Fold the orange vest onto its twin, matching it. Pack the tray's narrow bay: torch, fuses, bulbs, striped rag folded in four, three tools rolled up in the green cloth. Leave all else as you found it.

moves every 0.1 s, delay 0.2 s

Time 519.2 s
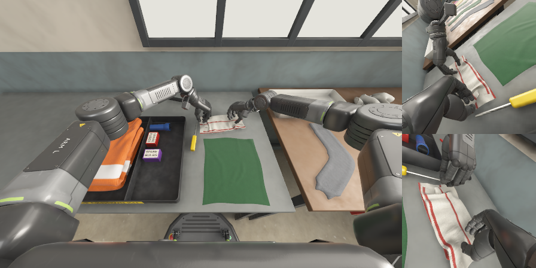C553 R544633380498600502434497575024t515527623i521566625m504567626r487562621l472563609e603557302 L501627373489599500401489493006t515463624i521443625m504443625r487442622l473440609e434564315 E500550

L506504493
L505506494
L505508495
L503509496
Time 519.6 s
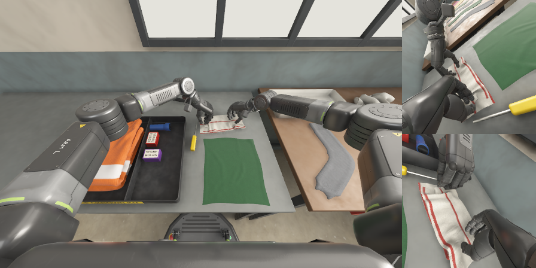C553 R544633380498600502434497575024t515527623i521566625m504567626r487562621l472563609e603557302 L503629371490599499401490492006t515463624i521443625m504443625r487442622l473440609e434565315 E500550

L501508498e503502500
L499506499
hold
hold
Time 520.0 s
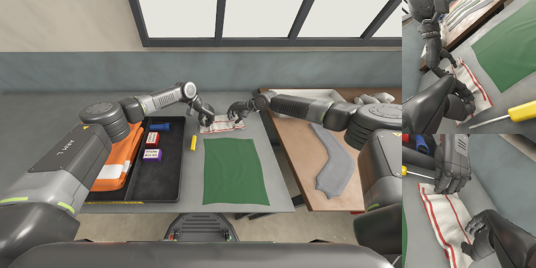C553 R544633380498600502434497575024t515527623i521566625m504567626r487562621l472563609e603557302 L505632369490599499401490493006t515463624i521443625m504443625r487442622l473440609e435567315 E500550

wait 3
L499500499
hold
L499500499
L499500499
L499501499
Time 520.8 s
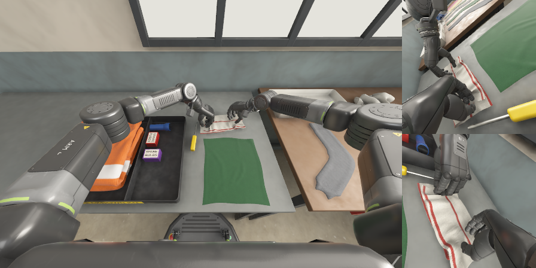C553 R544633380498600502434497575024t515527623i521566625m504567626r487562621l472563609e603557302 L505633369490599499401490493006t515463624i521443625m504443625r487442622l473440609e435567315 E500550

hold
L500501499
hold
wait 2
L498500499
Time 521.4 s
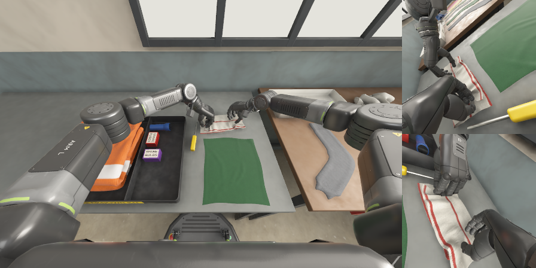C553 R544633380498600502434497575024t515527623i521566625m504567626r487562621l472563609e603557302 L505633369490600499401490492005t515463624i521443625m504443625r487442622l473440609e435567315 E500550

L497500499
L496500499
L495500499
L494500499
L493500499
L493500499i500499500
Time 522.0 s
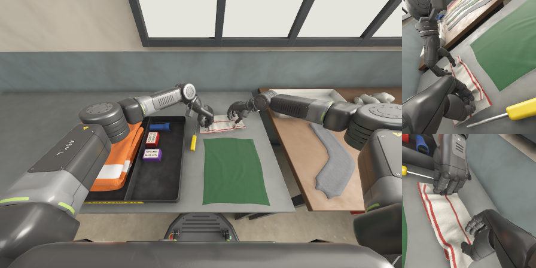C553 R544633380498600502434497575024t515527623i521566625m504567626r487562621l472563609e603557302 L504633369490600499401490492006t515463624i521443625m504443625r487442622l473440609e434567315 E500550

L493500499
L493500499
L493499498
L494500498
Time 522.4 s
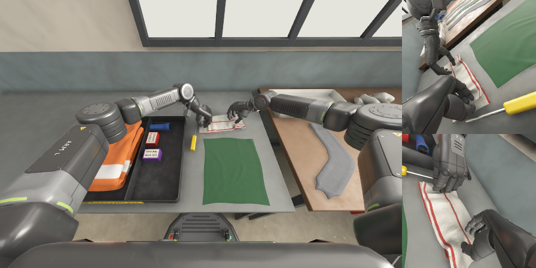C553 R544633380498600502434497575024t515527623i521566625m504567626r487562621l472563609e603557302 L501633369490600499401490493006t515463624i521442625m504443625r487442622l473440609e431567314 E500550

L494500499500501501500i500501500
L495499499
L495499499i500502500
L496500499
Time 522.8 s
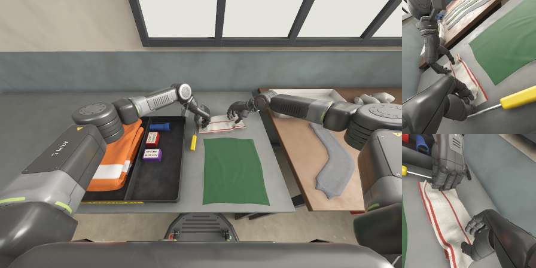C553 R544633380498600502434497575024t515527623i521566625m504567626r487562621l472563609e603557302 L499633369490599499401490493006t515463624i521442625m504442625r487442622l473440609e430567314 E500550

hold
hold
hold
Li500502500
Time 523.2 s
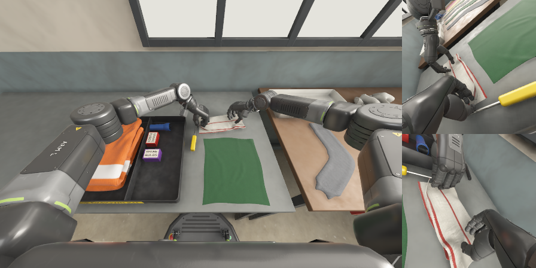C553 R544633380498600502434497575024t515527623i521566626m504567626r487562621l472563609e603557302 L498633369489599499401489493006t515463624i521442626m504442625r487442622l473440609e429567314 E500550

hold
R500501498 L499497499t500506500i500497499m500495500r500495500l500495500
R500496498499499500500 L498493499500499499500t500507500i500493499m500493500r500493500l500493500
R501490498 L498487500i500493499
R500482498500498499500 L499480499500498498500
R500478497500495499500t500498501i500503500m500503500r500508500l501509500 L498474497500496497500i500499500
R502480496500492499500t500493501i500508500m500508500r500511500l500512500 L494470496501492495500
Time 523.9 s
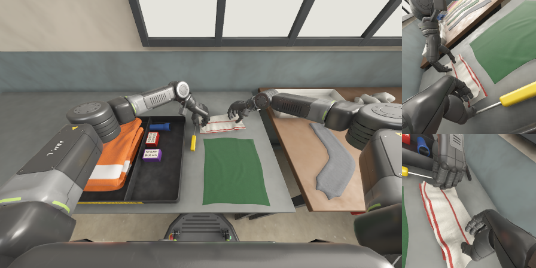C553 R545631380498600501433498574025t515527624i521566626m504567626r487562621l472563609e603557302 L498630369490600499401490492019t515470624i521436625m504436625r487435622l473433609e428566314 E500550

R504485496499489499500r500511500l500511500 L490471495501488494500
R506490495499487499500l500506500 L486475493501485494500e467486491
R507493495499485500500 L484480491501484494500e465486489
R507495494500484500500 L483483489502484495500
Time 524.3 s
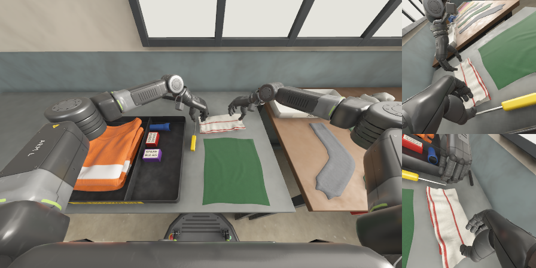C553 R546625379500600500424499565038t515521625i521574626m504574626r487573621l472575609e605555301 L496619368497600499402497480020t515470624i521435625m504435625r487435622l473433609e420562312 E500550

R507497493500484500500 L483486488502483496500
R508496493500484500500 L482486488502483496500
R508497493500484500500 L482487488501484496500
R508498493500483499500 L482488489501484496500
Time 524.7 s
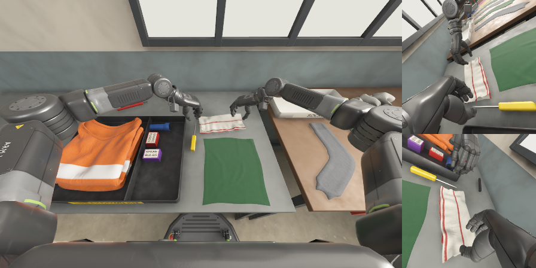C553 R549623377500600500412499548040t515520625i521574626m504575626r487575621l472577609e606558300 L489613364503600502409504458020t515470624i521435625m504435625r487435622l473433609e406556307 E500550

R507498492500483500500e494501505 L483488490502485496500
R507500492500483500500 L483489491502486497500
R507499492500483501500 L483490492502487498500
R507501492500482501500 L483491492501487498500
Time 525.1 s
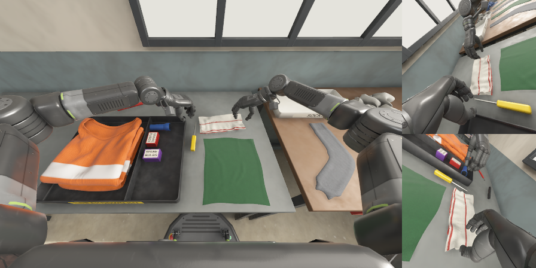C553 R553622374500600500403500523040t515520625i521574626m504575626r487575621l472577609e605559301 L482608360508599507422511438020t515470624i521435625m504435625r487435622l473433609e394552300 E500550

R507501493500484501500 L485492493501489498500
R505501494500486501500 L487493495501491499500
R504501494500489501500 L490496496501493499500
R503501495500492501500 L493497497500495500500
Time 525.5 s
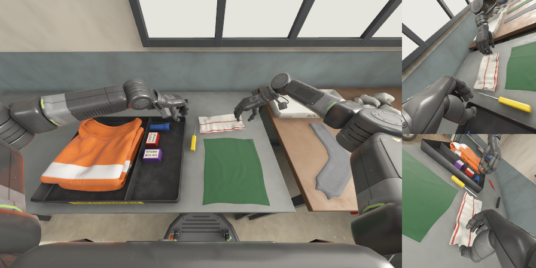C553 R555623372498600500400498503040t515520625i521574626m504575626r487575621l472577609e603561302 L477605358509599510432513428020t515470624i521435625m504435625r487435622l473433609e389551296 E500550

R502500497500495501500 L496498497500497500500
R501499498
hold
hold
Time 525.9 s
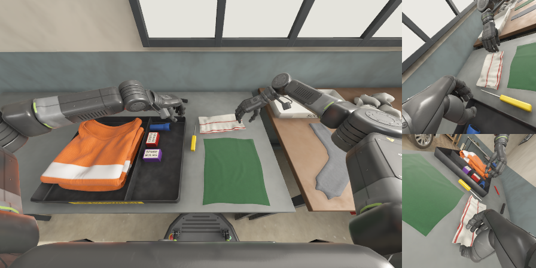C553 R557624370497600500400496493040t515520625i521574626m504575626r487575621l472577609e601562303 L474604357509599511437514424020t515470624i521435625m504435625r487435622l473433609e387551294 E500550

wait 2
R500499500
hold
R500499500
hold
R500499499
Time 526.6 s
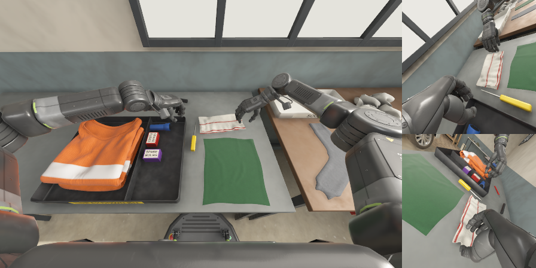C553 R557624371497600500400497493040t515520625i521574626m504575626r487575621l472577609e601562303 L474604357509599511437514424020t515470624i521435625m504435625r487435622l473433609e387551294 E500550

hold
B504500500
L500500499 B514500500
B525500500
L500502503 B528500500
B520500500
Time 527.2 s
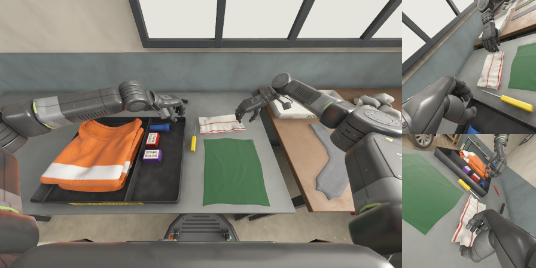C553 R557623373497600500400497493040t515520625i521574626m504575626r487575621l472577609e600563308 L474604359509599511437514424020t515470624i521435625m504435625r487435622l473433609e387552299 E500550

hold
hold
hold
hold
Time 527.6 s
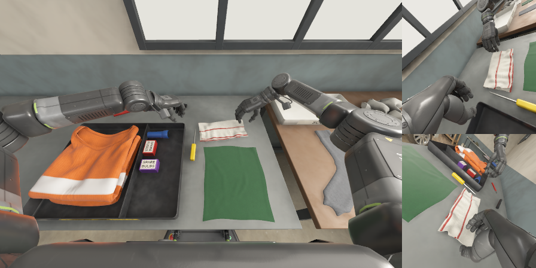C554 R556629363497600499400496493040t515520625i521574626m504575626r487575621l472577609e600566294 L474610350509599510436513424020t515470624i521435625m504435625r487435622l473433609e386556285 E500550

hold
hold
hold
hold
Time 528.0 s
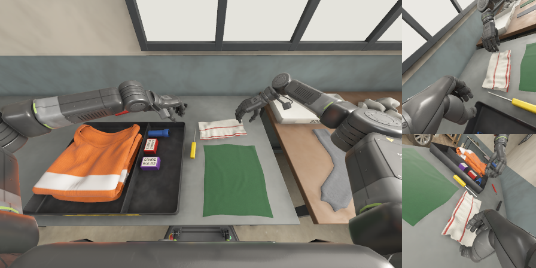C553 R558627367497600500400497493040t515520625i521574626m504575626r487575621l472577609e602566300 L476608354509599511436514424020t515470624i521435625m504435625r487435622l473433609e388555291 E500550

L500497497
hold
hold
R498501499500499500500t500503500i500499500m500499500r500497500l500497500
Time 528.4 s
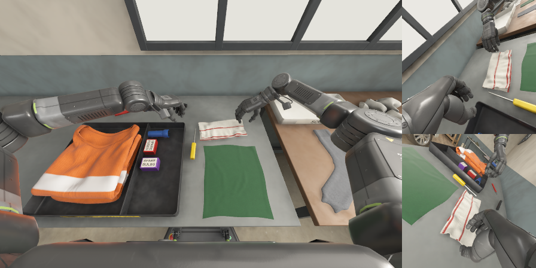C553 R558627366497600500400497493040t515520625i521574626m504575626r487575621l472577609e602566298 L476608352509599511436514424020t515470624i521435625m504435625r487435622l473433609e388555290 E500550

R495503497500498501500t501510498i500496499m500497499
R494506495500498501500t500502500i500497500m500497500r500498500l500499500
R493509495500498501500t500505499i500497500m500498500r500499500l500499500
R494512496500498501500t501512497i500494499m500497499
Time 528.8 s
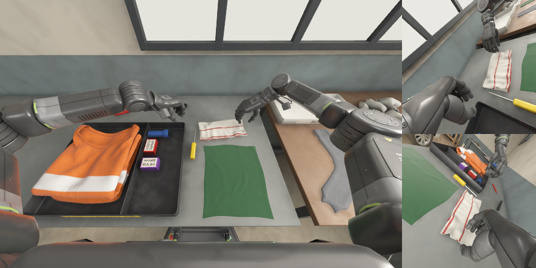C553 R558628366496600500400496492035t515523624i521573625m504573625r487572621l472574609e602566299 L476608353509599511436514424020t515470624i521435625m504435625r487435622l473433609e388555290 E500550

R496513498t500498500i501500500m500499500
R498511499i500502500
R500508499
hold
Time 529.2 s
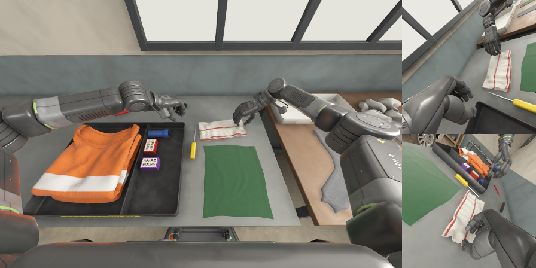C553 R555633365495600499401495490026t516529623i521569625m504570625r487571621l472574609e600570299 L476608353509599511436514424020t515470624i521435625m504435625r487435622l473433609e388555290 E500550

hold
hold
hold
hold
R500500499
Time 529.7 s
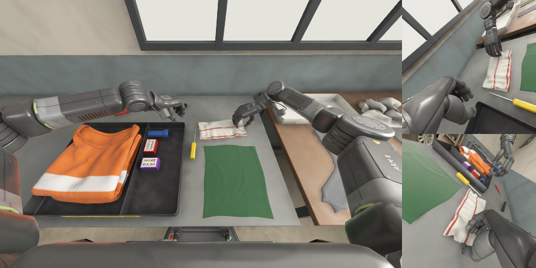C553 R555635365495600499401495490032t515523624i521571625m504571625r487571621l472574609e600570299 L476608353509599511436514424020t515470624i521435625m504435625r487435622l473433609e388555290 E500550

R500502499
R499504499
R499504499
R499504499
R500504499
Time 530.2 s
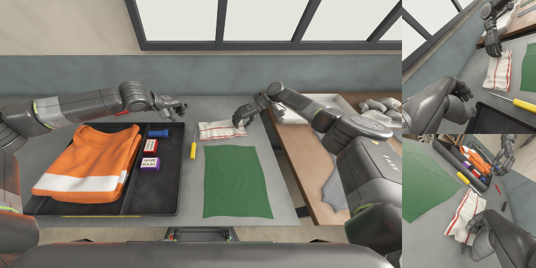C553 R555637365495600499401495490032t515523624i521571625m504571625r487571621l472574609e599571299 L476608353509599511436514424020t515470624i521435625m504435625r487435622l473433609e388555290 E500550

R500505498
Rt499499501
hold
hold
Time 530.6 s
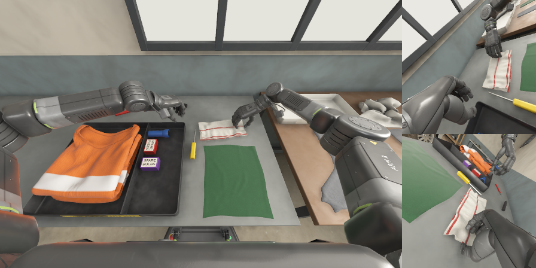C553 R555637365495600500401495490033t515523624i521571625m504571625r487571621l472574609e599571300 L476608353509599511436514424020t515470624i521435625m504435625r487435622l473433609e388555290 E500550

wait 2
R500504498500500500500
R500504498500500499500
R501504498500500499500
R501504498
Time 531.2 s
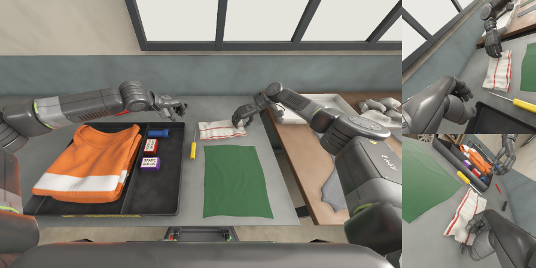C553 R555637365496600500401496490033t515523625i521571625m504571625r487571621l472574609e599571300 L476608353509599511436514424020t515470624i521435625m504435625r487435622l473433609e388555291 E500550

hold
hold
R500504498500500500500t498498500
R500504498500500499500
R500504498500500498500
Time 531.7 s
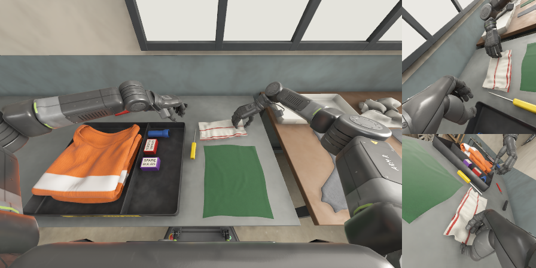C553 R555637365497600500401497490033t515523625i521571625m504571625r487571621l472574609e599571300 L476608353509599511436514424020t515470624i521435625m504435625r487435622l473433609e388555290 E500550

hold
hold
hold
Rt500505500i500497500m500496500r500495500l500495500
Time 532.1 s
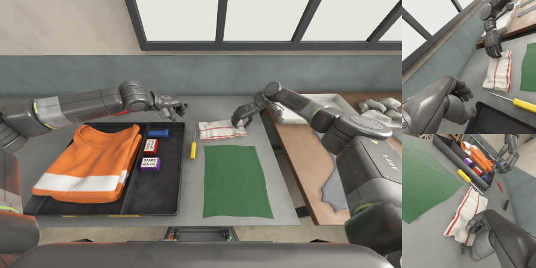C553 R555637365499600500400499490033t515522624i521571625m504570625r487571621l472574609e599571300 L476608353509599511436514424020t515470624i521435625m504435625r487435622l473433609e388555290 E500550

hold
Rt500505500i500497500m500495500r500495500l500495500
Rt500506499i500497500r500497500l500497500
Ri500497500
Rt500502499i500501500m500501500r500498500l501498500
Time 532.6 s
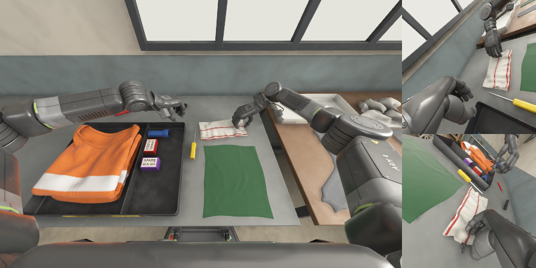C553 R555637365499600500400499490027t515524625i521567625m504565625r487565621l472568609e599571300 L476608353509599511436514424020t515470624i521435625m504435625r487435622l473433609e388555290 E500550

R501504499t501517495i500493498m500496499r500496500l501496500
Rt504533487i500485495m501492497 L500499499
R501504498t505540479i499479492m501489495l500498500
R501503498t504525486i499485494m500491497r500498500l500498500
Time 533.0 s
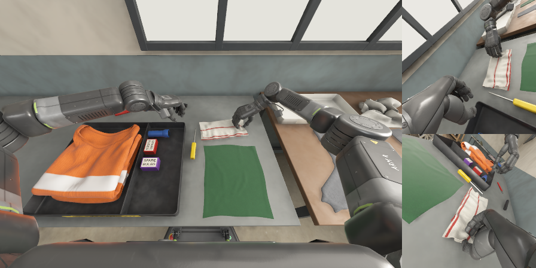C553 R555637365499600500400499490002t516543620i521559623m504560623r487562621l473564609e599571300 L476608353509599511436514424020t515470624i521435625m504435625r487435622l473433609e388555290 E500550

R501503498t502518491i500488496m500495499r500498500l500498500
R501504499t502512495i501491498m500496500r500497500l500497500
Rt501506498i501494499m500497500r500497500l500497500
Rt500501501i500496500m500498501l500497500
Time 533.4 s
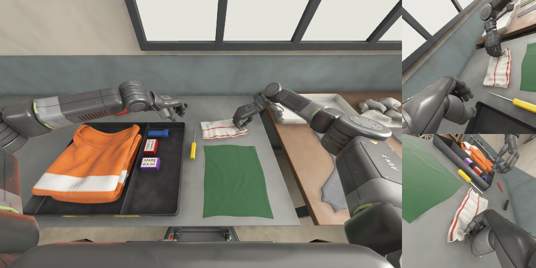C553 R555637365498600500400498490000t516545619i521559623m504558623r487559621l473561609e599571300 L476608353509599511436514424020t515470624i521435625m504435625r487435622l473433609e388555290 E500550

R501505498t500499502i500498501m500499501r500498500
Rt500497502i500500501m500500501l500498500
Rt500497502m500500501r500498500l500498500
R502505498t499497502r500498500l500498500
Rt499497501
Rt499496501r500498500l500499500
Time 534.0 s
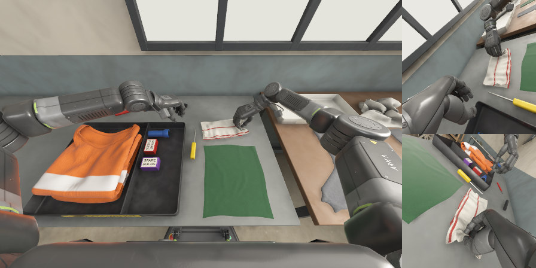C553 R555637365498600500400498490001t516541623i521557624m504556624r487555621l472556609e599571300 L476608353509599511436514424020t515470624i521435625m504435625r487435622l473433609e388555290 E500550

Ri500501501l500499500
Rt499496501
Ri500502501
hold
Rt500496501
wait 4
Rt500500501i500501500
R502505498t501513496i500494498m500497499
R502504498t503527487i499486495m500492497
R501503498t506537476i499479490m501488494l500499500
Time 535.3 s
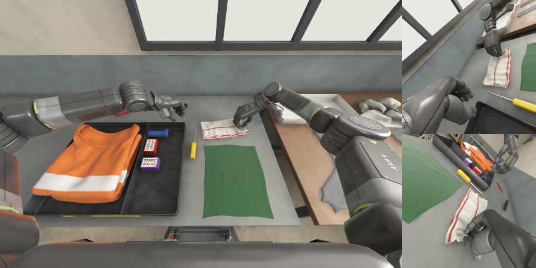C553 R555637365498600500400498490002t516539623i521557624m504556624r487553621l472555609e599571300 L476608353509599511436514424020t515470624i521435625m504435625r487435622l473433609e388555290 E500550

Ri499479490r500499500
Rt506536477i499478490l500499500
Rm500488495r500499500
Rr500499500l500499500
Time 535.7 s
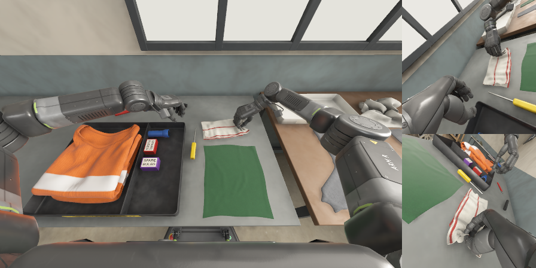C553 R555637365498600500400498490000t515544621i522556624m505555624r487552621l472554609e599571300 L476608353509599511436514424020t515470624i521435625m504435625r487435622l473433609e388555290 E500550

Rt507535478r500499500
R502503498m500487494r500499500l500499500
Ri497478489r500499500
Rt507536477r500499500l500499500
hold
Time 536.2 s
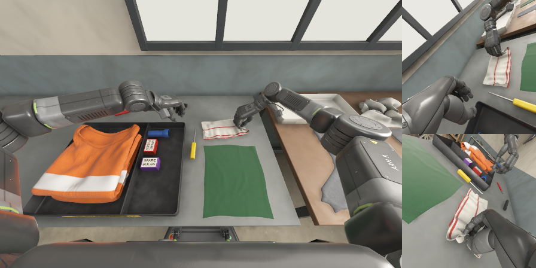C553 R555637365498600500400498490000t515545621i522555624m504555625r487551621l472553609e599571300 L476608353509599511436514424020t515470624i521435625m504435625r487435622l473433609e388555290 E500550

Rr500499500
hold
Ri498477489m502487494
hold
R500499499500500500500
R501497498
R501494498l500499500
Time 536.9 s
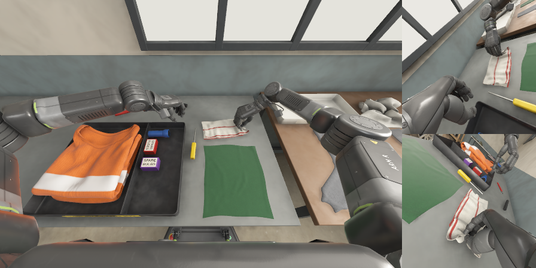C553 R555637365498600500400498490000t515545622i522556625m505555625r487550622l472552609e599571300 L476608353509599511436514424020t515470624i521435625m504435625r487435622l473433609e388555290 E500550

R500488499500500499500
R498484499
R497482499500499498500m499486493
R496482498
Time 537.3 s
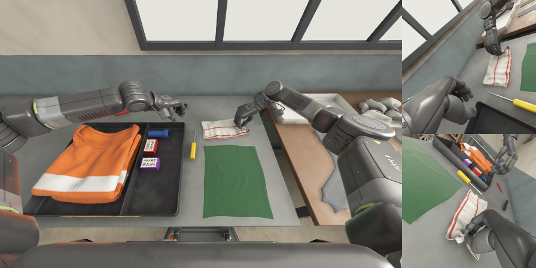C553 R555635365499600500400499490000t515545622i522556625m505555625r487550622l472552609e600570299 L476608353509599511436514424020t515470624i521435625m504435625r487435622l473433609e388555290 E500550

R495482498500500498500
R494483498t507536477i498476488m504487494r500499500
R492484498500500498500
R490485498501500497500i498476488
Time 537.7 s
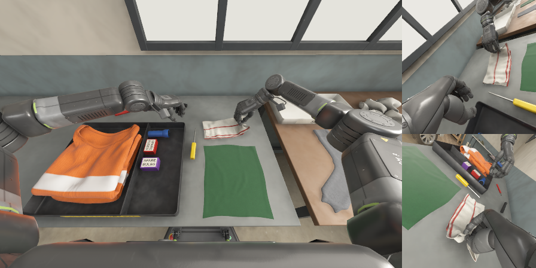C553 R554628365501600500401501489000t514545622i522556625m501553625r487550621l472551609e601566299 L476608353509599511436514424020t515470624i521435625m504435625r487435622l473433609e388555290 E500550

R488486498501500497500
R489487498500500497500
R491489498500500497500l501499500e496490504
R494493498
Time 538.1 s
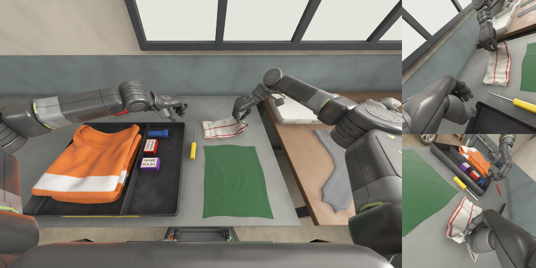C553 R550622364505600501401505490000t514546622i522556625m502554625r487549621l472551609e601563300 L476608353509599511436514424020t515470624i521435625m504435625r487435622l473433609e388555290 E500550

R497496499
hold
hold
hold
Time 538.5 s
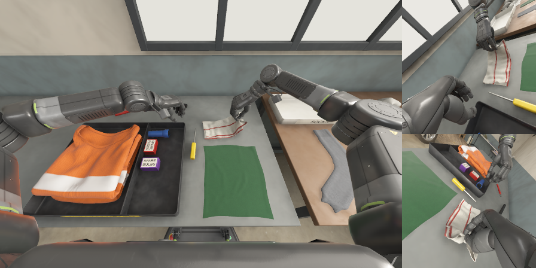C553 R548620364507600500401507490000t514546622i522556625m502554625r487549621l473550609e600561301 L476608353509599511436514424020t515470624i521435625m504435625r487435622l473433609e388555290 E500550

R498498499500500499500 L499498499
R496496498 L498498498
R492494498501500497500 L497497498
R489493498501500496500 L496497498500501500500
R486492498501500495500 L494496497
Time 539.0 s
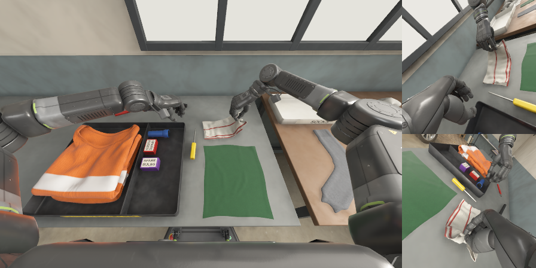C553 R547619364508600500401508490000t514546622i522556625m502554625r487549621l473550609e600560301 L475608353509599511436514424020t515470624i521435625m504435625r487435622l473433609e388555290 E500550

R484492498501500494500 L493496497500502500500
R482493497501500494500 L492496497
R481494497501500493500 L492496497500502500500
R481496497501500493500 L491496496
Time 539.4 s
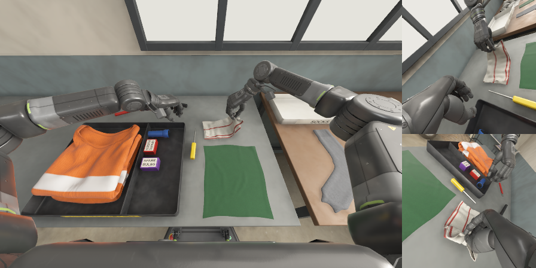C553 R542617363515599502402515490000t514546622i522556625m502554625r487549621l473550609e597558303 L473607352509599510435514425020t515470624i521435625m504435625r487435622l473433609e386554288 E500550

R480498497501500493500 L491496496500502500500
R481500497501500493500e482491509 L491496496500502500500
R481501498501500492500 L491496497500502500500
R482503498501500492500 L491497497
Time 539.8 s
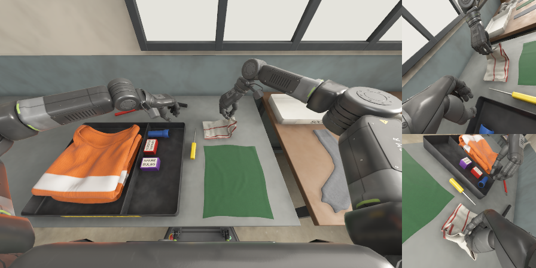C553 R535616363524597503403524490000t514546622i522556625m502554625r487549621l473550609e592555306 L470606351509599510434514427020t515470624i521435625m504435625r487435622l473433609e384554285 E500550

R482505497501500493500 L491497497500502500500
R482506497501500493500 L492497496500502500500
R483506497501500493500 L491496497500502500500
R483507497501500493500 L491496496500502500500
